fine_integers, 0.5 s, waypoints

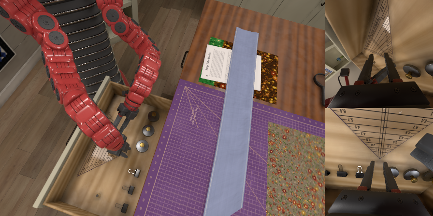R 678 -17 31, 14 15 -98, -71 71 1, 26. L 583 -21 70, 31 -67 -67, 15 73 -66, 32. Camera 867 -2 848, -35 25 -90, 46 89 7
67834,-1742,3059,-11298,27235,1303,2576,58293,-2130,6994,366,25858,-10367,3206

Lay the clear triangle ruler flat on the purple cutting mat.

67481,-1776,676,-11305,27215,1182,2576,58284,-2124,6990,362,25863,-10364,3206
